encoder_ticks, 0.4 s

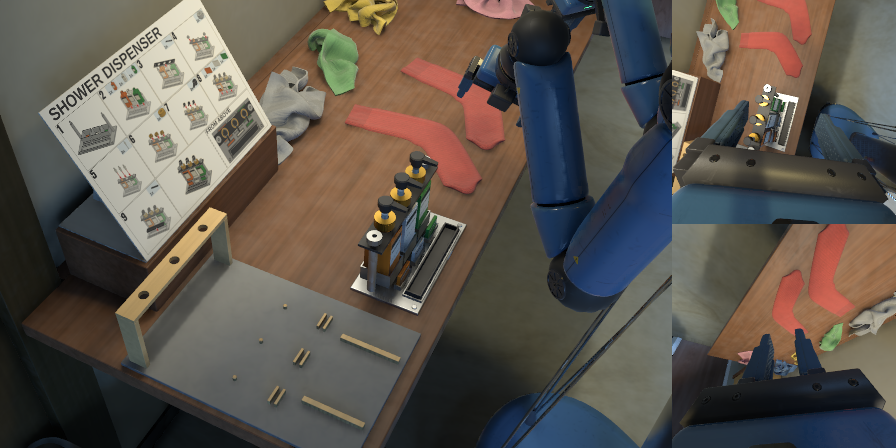R joints 39 -5 142 0 -112 0, 346 -435 1121, 33 -27 -90, 64 77 0, 32. L joints -43 7 137 8 -113 140, 360 -89 1174, 29 -45 -84, -95 -9 -28, 94. Torso joints 815. Base. Camera 137 928 1910, 31 -63 -71, -89 -45 1
2497,1995,3662,2046,776,2048,32,1554,2133,3609,2139,766,3639,94,815,0,0,2048

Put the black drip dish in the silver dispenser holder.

2497,1994,3665,2046,775,2047,32,1603,2181,3525,2160,760,3601,94,815,0,0,2048
